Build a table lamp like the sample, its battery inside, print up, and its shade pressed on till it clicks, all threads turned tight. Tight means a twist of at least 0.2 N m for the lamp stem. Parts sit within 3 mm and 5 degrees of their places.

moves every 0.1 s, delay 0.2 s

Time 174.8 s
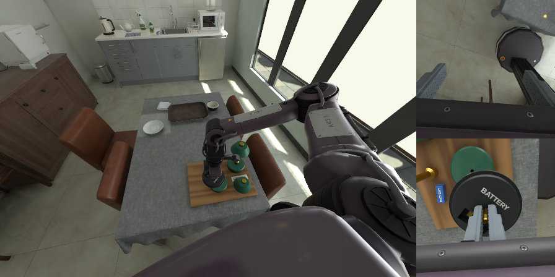C549 R504657327500600500509500400007e570555329 L378560238500600500590500544110e415494171 E474549

hold
R490502496500496500500
R477508493500491500500
R463514490500487500500
R455518489500484500500
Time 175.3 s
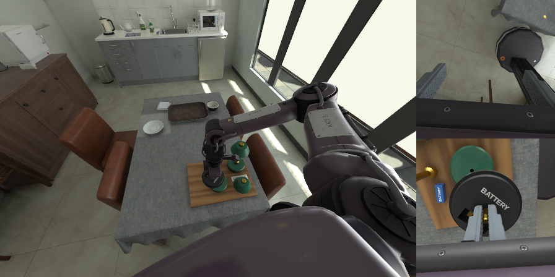C549 R502657326500600500512500401007e567555330 L378560238500600500590500544110e414494172 E474549

R452520487500483500500
R452520487500483501500
R453519487500482501500
R454520487500482500500
R455522488500482501500
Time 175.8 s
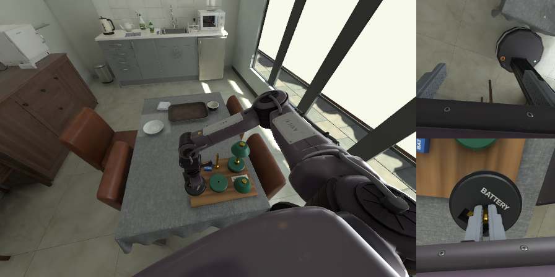C549 R479669321500600500540500408007e542563332 L378560238500600500590500544110e415494171 E474549

R459524489500483501500
R471529492501489500500
R483532495500495500500
R494528498500498501500
R500518500
